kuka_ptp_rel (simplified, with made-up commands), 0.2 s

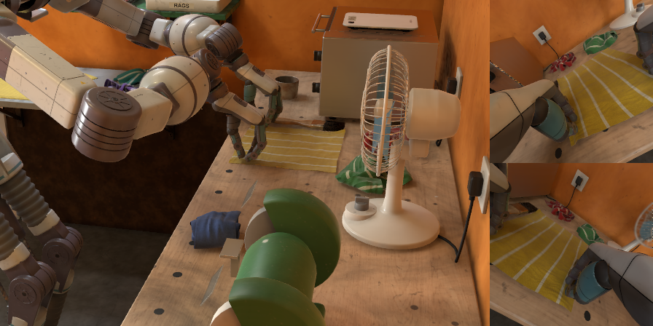R joints 91 28 -88 113 32 -87 86, 655 49 878, 0 0 -100, 100 0 0, 1, tips 21 47 153, 30 70 156, 6 68 155. L joints 51 57 -39 120 35 -72 48, 660 281 879, 1 -1 -100, -100 1 -1, 3, tips 21 -46 153, 30 -70 155, 6 -70 154. Torso joints 479. Base. Camera 956 -1598 1614, -16 89 -42, 98 18 1

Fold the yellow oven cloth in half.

R: PTP_REL {A1 0.08, A2 -0.15, A3 0.24, A4 -0.64, A5 0.63, A6 0.26, A7 -0.51}
R: GRIP(3.7)
R: SET_thumb({thumb_x 0.2, thumb_y -1.0, thumb_z 0.1})
R: SET_index({index_x 0.0, index_y 1.1, index_z 0.3})
R: SET_middle({middle_x 0.1, middle_y 1.1, middle_z -0.1})
L: PTP_REL {A1 0.40, A2 -0.34, A3 -0.02, A4 -0.51, A5 0.55, A6 -0.18, A7 -0.36}
L: GRIP(6.9)
L: SET_thumb({thumb_x -0.1, thumb_y 2.5, thumb_z -0.1})
L: SET_index({index_x 0.0, index_y -3.0, index_z 0.1})
L: SET_middle({middle_x 0.0, middle_y -3.0, middle_z -0.3})
